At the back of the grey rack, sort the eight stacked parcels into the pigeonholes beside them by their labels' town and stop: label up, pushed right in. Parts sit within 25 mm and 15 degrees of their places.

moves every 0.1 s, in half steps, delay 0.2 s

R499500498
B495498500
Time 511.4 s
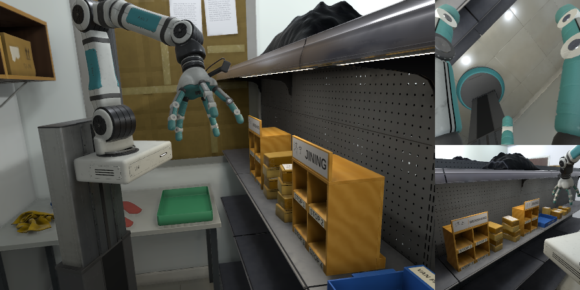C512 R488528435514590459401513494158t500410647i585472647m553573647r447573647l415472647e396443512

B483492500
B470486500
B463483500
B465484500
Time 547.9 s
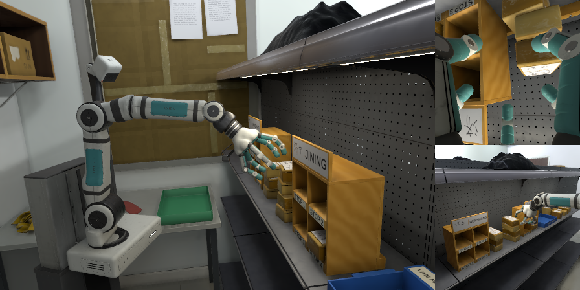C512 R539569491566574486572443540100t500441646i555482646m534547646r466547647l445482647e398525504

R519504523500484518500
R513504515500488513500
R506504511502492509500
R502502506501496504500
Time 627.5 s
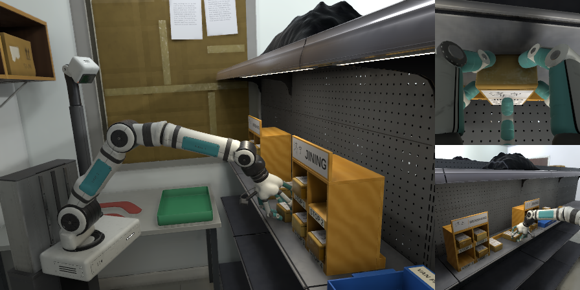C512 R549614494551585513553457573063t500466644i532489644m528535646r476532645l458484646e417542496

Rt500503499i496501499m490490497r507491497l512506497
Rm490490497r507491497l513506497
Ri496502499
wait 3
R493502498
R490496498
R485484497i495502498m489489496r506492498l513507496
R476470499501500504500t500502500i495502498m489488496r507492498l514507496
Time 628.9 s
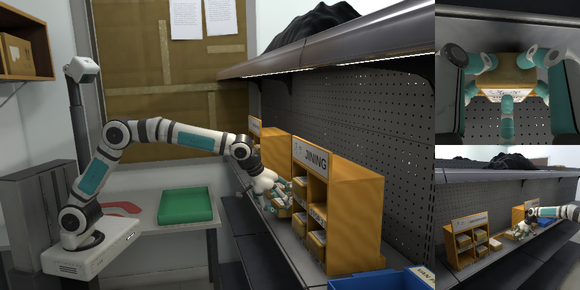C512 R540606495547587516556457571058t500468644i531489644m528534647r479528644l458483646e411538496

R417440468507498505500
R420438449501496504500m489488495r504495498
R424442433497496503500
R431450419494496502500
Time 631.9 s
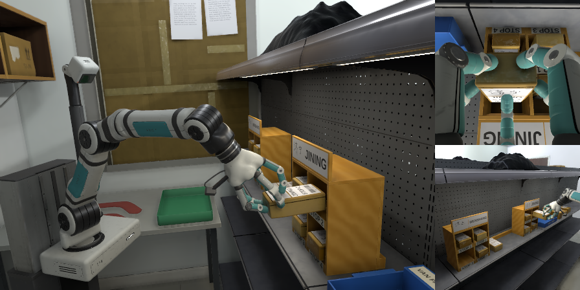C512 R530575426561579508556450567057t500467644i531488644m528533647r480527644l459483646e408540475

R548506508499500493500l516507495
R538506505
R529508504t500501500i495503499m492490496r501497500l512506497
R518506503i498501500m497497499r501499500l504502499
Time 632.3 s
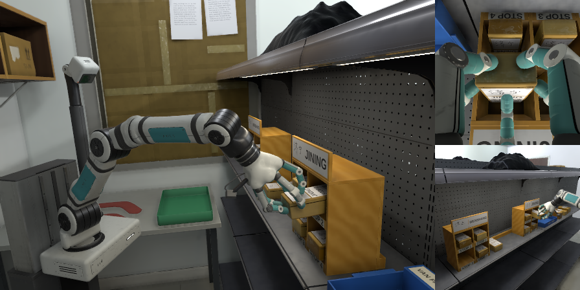C512 R542577428564577509554448566057t500467644i531488644m528533647r480527644l459482646e415546473

R507502502t500499500i501500500m500501500r500501500l499500500
R500498500m500501500
Rt500499500m500501500r499501500l499500500
Rt500498500i502499500r499502500
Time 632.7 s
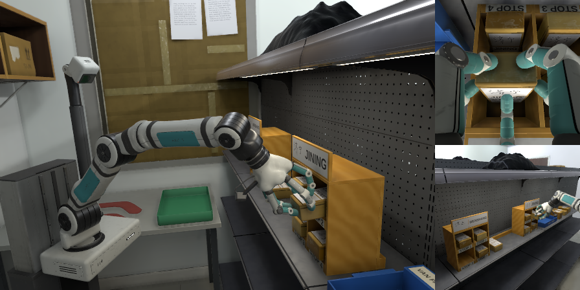C512 R546579428564576509553448566059t500467644i531488644m529534647r480527644l457482647e418548472

R496498498t500496500i503499500m502502500r498503500l498500500
R487498497t500490501i510497501m503506499r495507501l493499499
R477498498500500497500t500486502i514497502m504510499r492511502l490499500
R462496495502500493500t500486502i514497502m503508500r492511502l491500500
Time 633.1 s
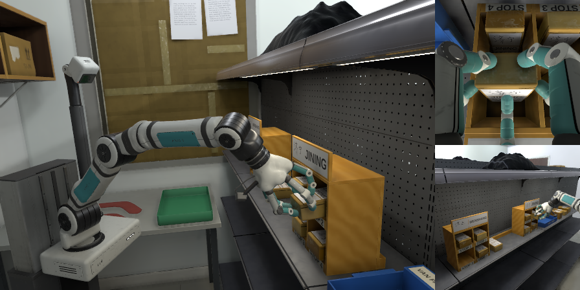C512 R546579428564576509553448566064t500464644i534487644m530536647r478530644l455482647e417547472

R447498492502502490500m501504500r494508501l496501500
R436504491501502492500i505499501m499500500r497505501
R436510491l502501500
R451524494t500499500l502501500
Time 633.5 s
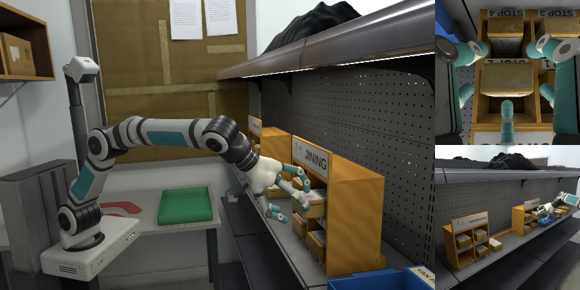C512 R535579427569572509551444565090t500448646i549484647m533544647r469541646l447482647e406539476

R471534496i501500500m499499500l503502500
R497536500
R517530502l501501500
R533520506
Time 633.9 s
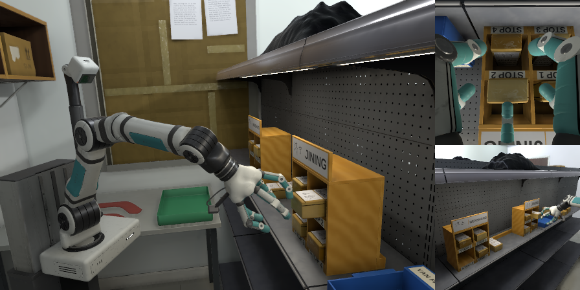C512 R528585426569572509551444565090t500448646i550484647m532543646r469543647l449483647e401536477

R542506507
R542500507
R538498505
R529496504
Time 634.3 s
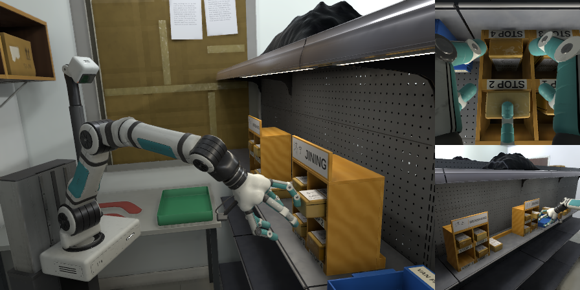C512 R536588427569572509551444565090t500448646i550484647m532543646r469542647l449484647e408540475

R517496502r499501500
R506498501
hold
hold
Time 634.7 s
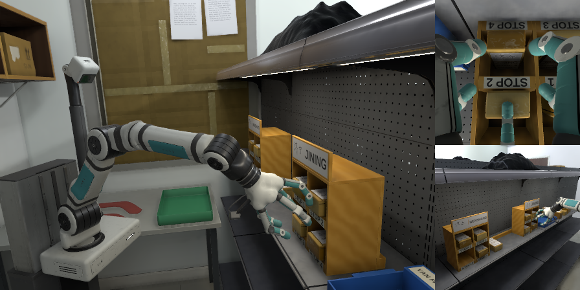C512 R542588427568572509551444565090t500448646i550484647m532543646r469542647l449484647e411543474

hold
hold
R497496503
Rr499502500
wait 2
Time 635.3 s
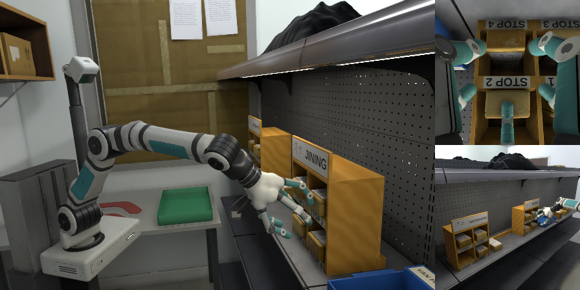C512 R542588428569572509551444565090t500448646i550484647m532543646r469542646l449484647e411542474

R494496499t500496500i503499499m502503500r497505500l497499500
R487496500t500494500i505498499m503504500r495507500l495498500
R474494503i505498500r495507500
R465494511i503499500m501502500r498502500
R461498532r500499500l499500500
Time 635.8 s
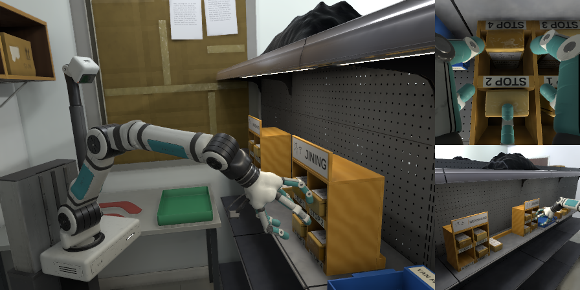C512 R540588428569572509551444565100t500443646i554482646m534546647r465548647l446482647e409541475

R464504558500502503500r501498500
R469510588499504506500
R475514608497504505500r501499500
R480514620
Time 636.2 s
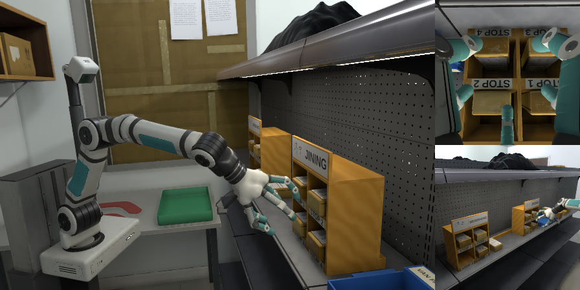C512 R533589440568573507553445565101t500442646i555482646m534546646r465548646l445482647e400534483

R483514625498502504500
R491516624
R497516626500498503500
R502518625501498504500
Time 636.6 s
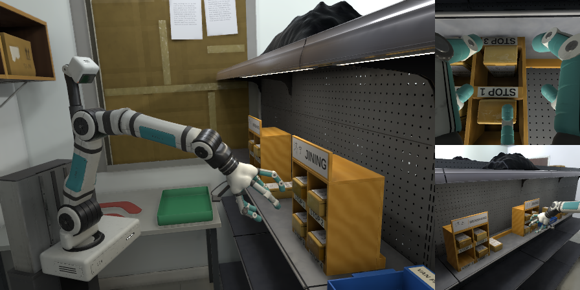C512 R530593467566575505555447565100t500442646i555482646m534546646r466547647l445482647e392529493

R506518624502498506500
R511518623502496506500
R511518623504496507500
R513516624505498509500
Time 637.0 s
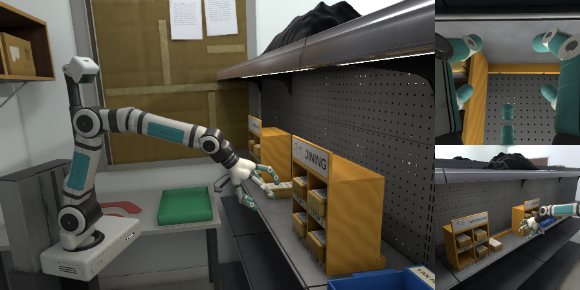C512 R531597494563577506556449565100t500442646i555482646m534546646r466547647l445482647e392529499

R515514622503500510500
R515512622501502507500
R514510618499502506500
R511512608501502504500
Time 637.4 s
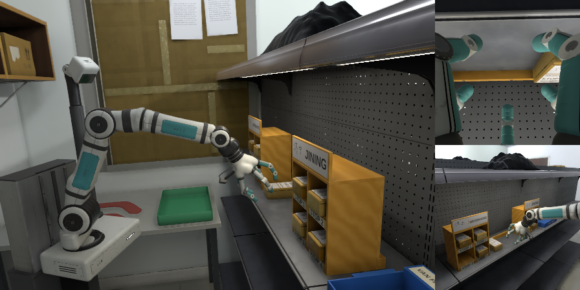C512 R535601521558581507560452564100t500442646i555482646m534546646r466547647l445482647e399531505

R508514592500502503500
R505512569
R500510547
R497506525499500498500
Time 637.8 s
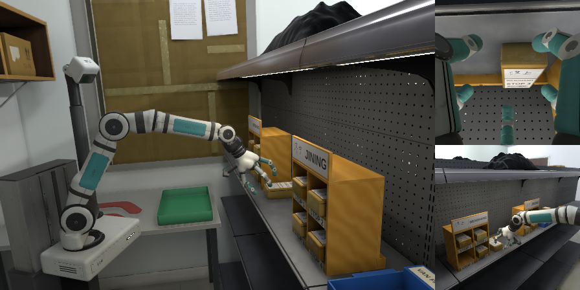C512 R538605543556583505562454564100t500442646i555482646m534546646r466547647l445482647e405535512

R499502511
hold
R497498500
hold
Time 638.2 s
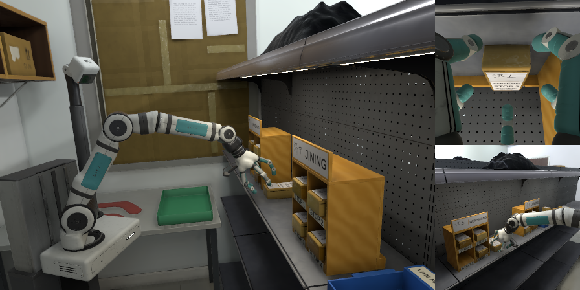C512 R538605546556583505562454564100t500442646i555482646m534546646r466547647l445482647e406536514

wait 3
R497498497
hold
hold
R496498498
hold
hold
R502502499500498500500
R506510498t500502500i498501500m499499500r501499500l502500500
R513520497500498500500t500506500i495502500m497496500r503496500l505502500
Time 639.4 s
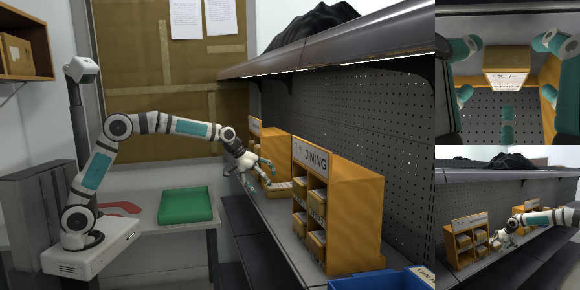C512 R538606546556583505561455565100t500442646i555482646m534546646r466547647l445482647e406536514

R519526498500498500500t500509500i492503500m495493500r505493500l508503500
R520528499t500510500i490503500m494491500r506491500l510503500
R517526502t500511500i489503500m493490500r507490500l511503500
R511520501t500511500i489504500m493490500r507490500l511503500
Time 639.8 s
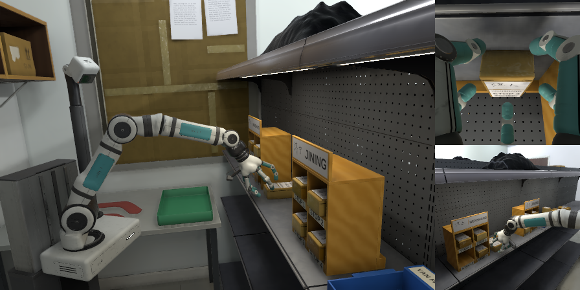C512 R543612546556583506561455565082t500452646i547485646m529539647r471540647l453485647e411538514

R507510499t500511500i489504500m497497500r507490500l501500500
R502506499m499499500r505494500l501501500
Rt500500499i498500499m496496499r502498499l506503499
Rt500499499i498500498m494493498r504495497l509505498
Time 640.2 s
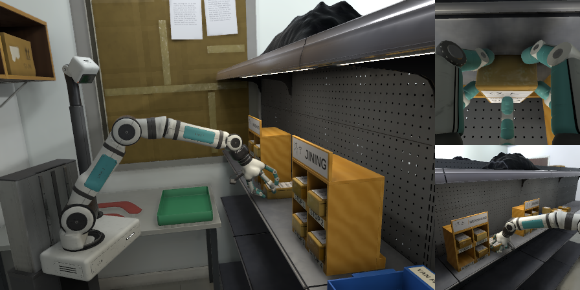C512 R544614546556582506560454565066t500464646i535489646m528536647r476533647l455484647e413540515

hold
Rt500501500i498501499m493493498l509504498
Rt500502499i498501499m492492497r504494498l510505497
Rt500503499i497501499m492491497r505493498l511505497
Rt500503499i496501499m491490497r506493498l513506497
Rt500503499i495502498m490489496r506492497l514506496
Rt500503499i495502499m489488496r507491497l515507496
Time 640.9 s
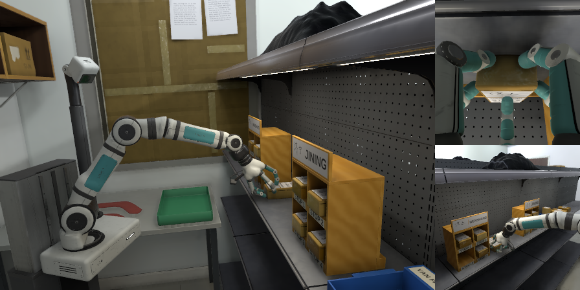C512 R544614546557582506560454565062t500466644i531489644m527534646r477531645l458484646e413540515

Ri495502498r507490496
hold
Ri495502498r507491497
Rr506492498
hold
Rr506493498
R495504497l515508496
R493498498
R487488497
R481474495r506493498
R468462493497498503500
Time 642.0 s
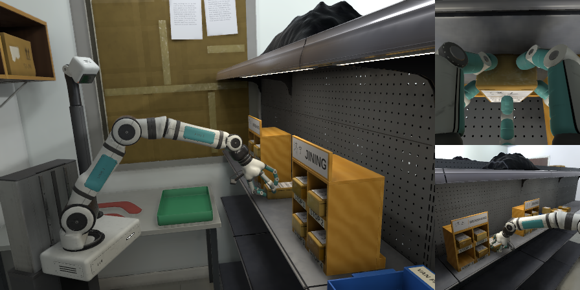C512 R544613546556583506561455565059t500467644i530489643m528534646r479529644l458484646e412539515

R453460490493496504500
R433460488487494503500r503495499
R415458484481494502500i496503499m488488495r503496499
R404456483480494501500
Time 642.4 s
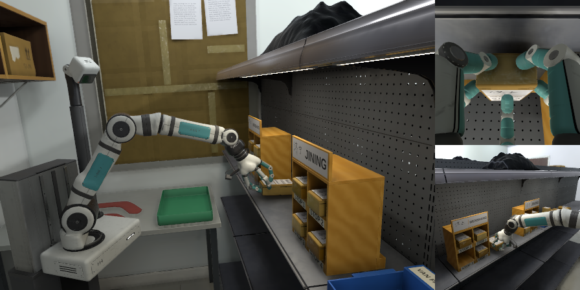C512 R534606544554584503560459569058t500467644i530489643m528534647r480527644l458484647e404534513

R398456486480492498500
R398454493482492494500l515508495
R402452503484492490500
R414454521489492486500
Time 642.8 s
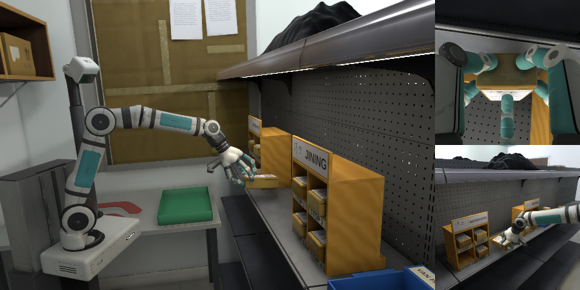C512 R516598541555583495556468577058t500467644i530489643m528534647r480527644l458484647e384527509

R432456540496494483500m489488495
R451464563507496484500
R468474583517496486500
R481490596521500491500l515507495
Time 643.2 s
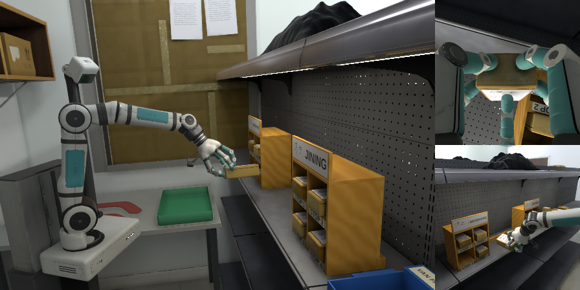C512 R499588548565576493548467581058t500467644i530489643m528534647r480527644l458483647e370525504

R488506603523502497500
R491526603523504502500
R492540600520506509500
R492548597515508511500
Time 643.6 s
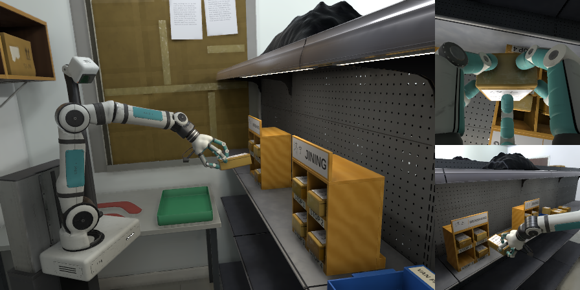C512 R496588570568573504547452575058t500467644i530489643m528533647r480527644l458483647e374525508

R492552592510508512500
R499546584506506508500
R508532576
R514518561r502496499
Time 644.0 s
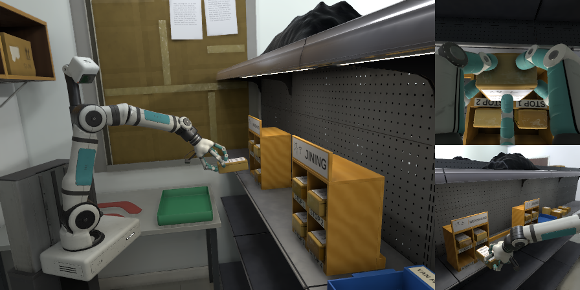C512 R494599591562578507555450567058t500467644i530489643m528533647r480527644l458483647e384529519

R516510541502498496500
R512504524503498495500
R506500511
R503496503
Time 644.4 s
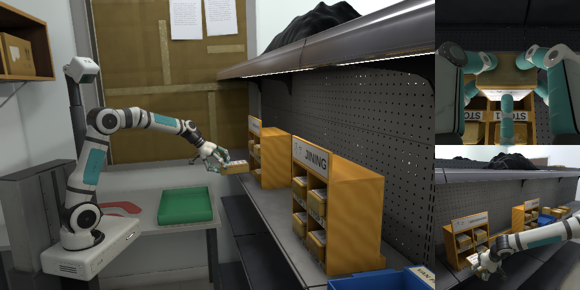C512 R498604603563577507555449566058t500467644i530489643m528533647r480527644l458483647e389532527

hold
R499498498500500497500m489487495
R497498497
hold
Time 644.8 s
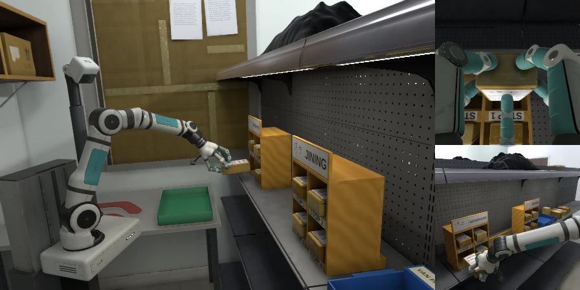C512 R499603604564577508554448566058t500467644i530489643m528533647r480527644l458483647e390532527

hold
R503498497500498500500m490488495
R512500498501496502500
R526502500501496502500
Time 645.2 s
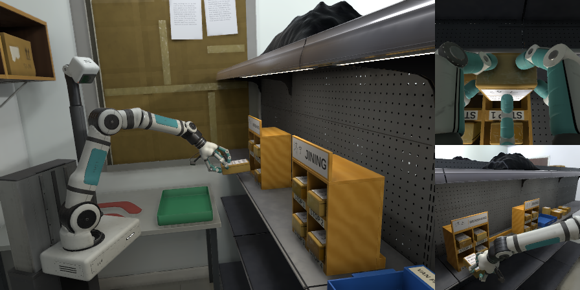C512 R499604604564576508554448566058t500467644i530488643m528533647r480527644l458483646e390532527

R541504503502496499500
R551506505500496497500
R558506504501498494500
R559506506502500493500
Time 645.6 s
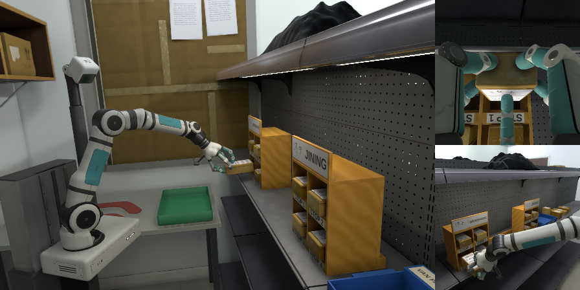C512 R506605605563577511552448567058t500467644i530488644m528533647r480527644l458483646e395535530

R555508504502500493500
R545506504
R535506505
R524504501t500501500i498501499m495494498r501498500l507503498
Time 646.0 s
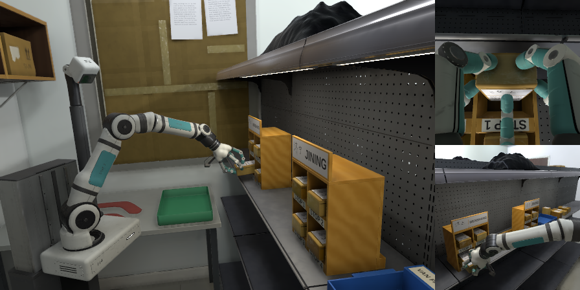C512 R519607606566574511550445567058t500467644i530488644m528533647r480527644l458483646e403540534

R513504500t500499500i500500501m500501500r500500501l500500501
Ri501500500r500501500l499500500
R499498498t500499500m500501500r499501500
Rt500499500i502500500r499502500l500500499
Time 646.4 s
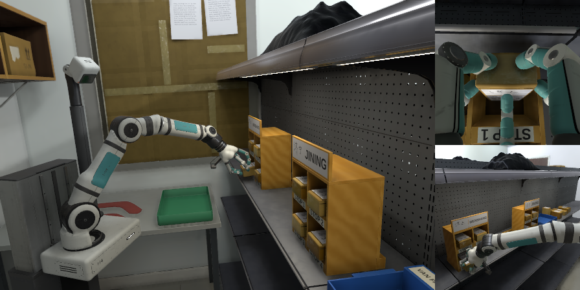C512 R524608607566574511550445567059t500466644i530488644m529534647r480527644l457482647e405542535

Rt500498500i502499500m501501500r498502500l499500500
R492498499t500492501i507498501m503504500r496505501l495499500
R483498498500500497500t500485502i513497502m504509500r493510502l490499500
R468496495500502497500t500485502i515496502m503509500r492512502l490500500
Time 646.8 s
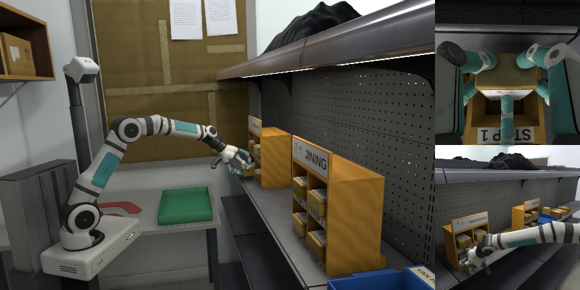C512 R523608607566574511550445567065t500463644i533487644m530536647r478529644l455482647e405542535

R451494491500504497500i512497502m501505500r493510501l494501500
R440498490500504497500t500495501i508498501m499501500l499501500
R433504491499504498500l501501500
R444516492i502500500l502501499
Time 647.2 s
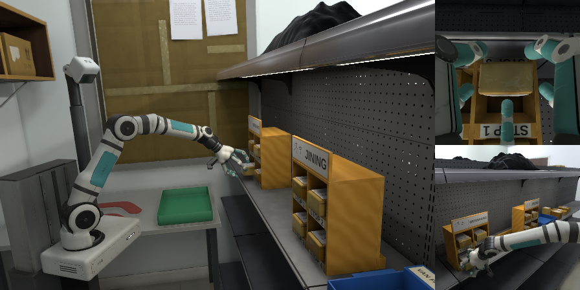C512 R514608606568572510550444566089t500448646i548484646m532543647r470541646l446482647e399537532

R461530493l503501500
R486538496500500500500
R510534500
R528524503
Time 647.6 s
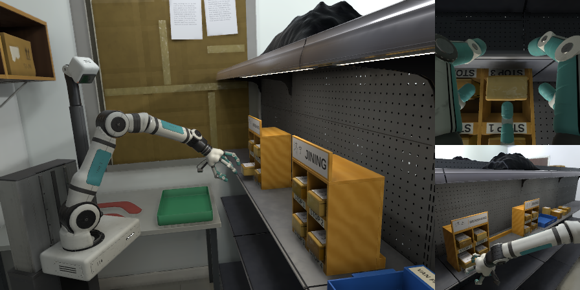C512 R506614605569572509550444566090t500447647i550483646m532543647r469542646l449483647e395535531

R539510504
R544500503
R541498503r500501501
R533498502
